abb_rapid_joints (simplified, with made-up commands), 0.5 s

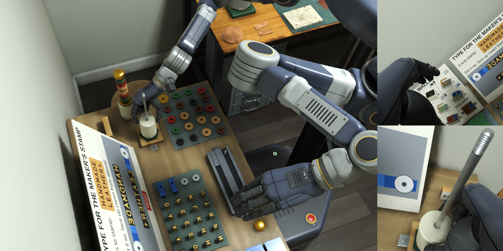R joints 58 56 -103 92 26 -46 79, 549 -169 921, 10 36 -93, 96 -28 0, 36, tips 14 11 125, 15 80 126, 6 45 63, -10 43 56, -22 41 51. L joints -23 105 67 120 -61 -115 -94, 420 320 1261, 25 -4 -97, -95 16 -26, 96, tips 15 12 123, 21 -106 124, 4 -106 125, -13 -107 122, -28 -104 102. Torso joints 691. Base. Camera 669 549 2022, -19 -50 -85, -94 35 0
T_ROB_R: MoveAbsJ [57.5,56.5,-103.3,91.7,26.4,-45.9,79.3], v10, fine, tool0;
T_ROB_R: g_MoveTo 36.3;
T_ROB_R: Set_thumb [14.1,11.1,124.6];
T_ROB_R: Set_index [15.2,80.2,125.8];
T_ROB_R: Set_middle [6.2,44.6,62.7];
T_ROB_R: Set_ring [-10.3,42.5,55.7];
T_ROB_R: Set_little [-21.8,41.5,51.1];
T_ROB_L: MoveAbsJ [-23.0,104.6,66.7,120.2,-61.4,-115.0,-94.4], v10, fine, tool0;
T_ROB_L: g_MoveTo 96.0;
T_ROB_L: Set_thumb [15.0,12.0,123.1];
T_ROB_L: Set_index [21.1,-105.7,124.2];
T_ROB_L: Set_middle [4.0,-106.2,125.3];
T_ROB_L: Set_ring [-12.5,-106.9,121.5];
T_ROB_L: Set_little [-28.1,-104.4,102.2];
Set_torso [691.3];
Set_base [0.0,0.0,0.0];

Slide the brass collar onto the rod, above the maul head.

T_ROB_R: g_MoveTo 44.5;
T_ROB_R: Set_thumb [15.2,6.3,124.6];
T_ROB_R: Set_index [15.3,87.7,125.7];
T_ROB_R: Set_middle [6.2,42.7,72.3];
T_ROB_R: Set_ring [-10.2,40.8,62.7];
T_ROB_R: Set_little [-21.3,39.9,55.8];
Set_base [-0.1,0.0,0.0];
